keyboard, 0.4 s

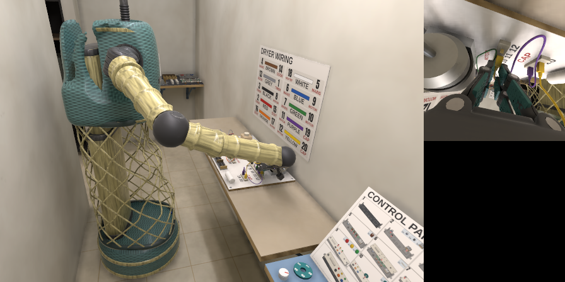R 262 667 1089, -20 64 74, -97 1 -26, 11. Base. Camera 1589, 2 45 90, 100 -3 0

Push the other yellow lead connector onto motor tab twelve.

> d1 f5 s4 x2
